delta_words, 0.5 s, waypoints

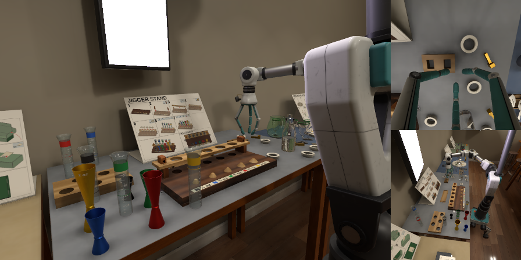R 269 249 1056, 0 100 0, 100 0 9, 37, tips 0 -25 200, 22 12 200, -22 13 199. Base. Camera 308, -1 21 98, 100 3 0

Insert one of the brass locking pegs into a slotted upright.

R right 14 away 12 cw 32 open 1t500499500i500500500m500500500 B500500500
